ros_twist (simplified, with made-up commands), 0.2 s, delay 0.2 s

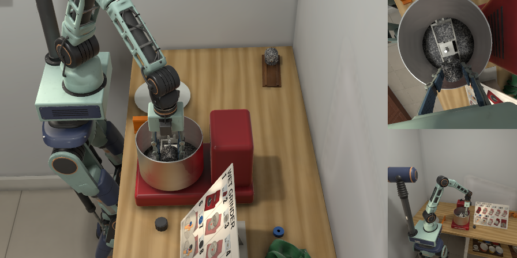R 322 -347 185, 0 1 -100, 100 -1 0, 50. Base. Camera 421 -1517 1453, -1 71 -71, 100 -1 -3

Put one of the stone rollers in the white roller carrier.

twist: {linear: {x: 0.001, y: -0.002, z: -0.004}, angular: {x: 0.00, y: 0.00, z: 0.00}}
gripper: {position: 0.041}
cmd_vel: {linear: {x: 0.000, y: 0.000}, angular: {z: 0.00}}
